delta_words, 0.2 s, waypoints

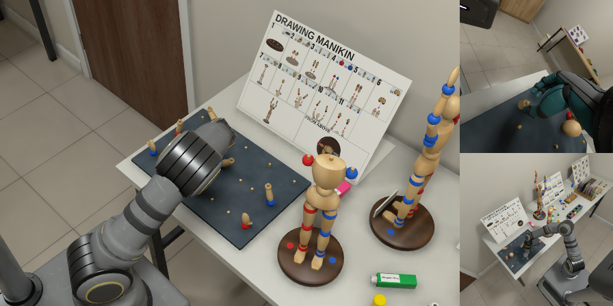R -133 1035 811, 0 100 0, -93 0 35, 27, tips 13 19 105, 20 59 105, 6 59 105. Base. Camera 1885, -1 76 65, 100 1 0

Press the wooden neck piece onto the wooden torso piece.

R right 1 down 23 away 1 tipleft 1 close 1t500500500i500501501m500500499 B501500500
